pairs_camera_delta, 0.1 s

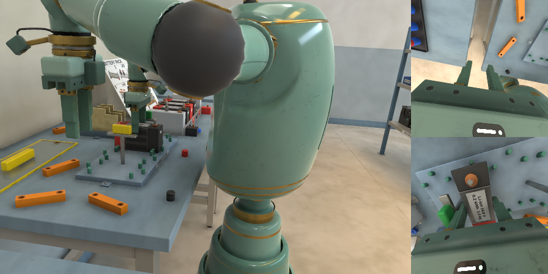R -222 -35 1067, -5 95 30, -15 29 -94, 56. L -217 -17 551, -5 95 31, 14 -30 94, 34. Base. Camera 397, 5 -95 -30

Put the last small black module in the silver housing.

R: position x=+0 y=-28 z=-10 rotation rx=+0.4 ry=+0.1 rz=-0.5 grip=-12 | L: position x=+0 y=+0 z=+0
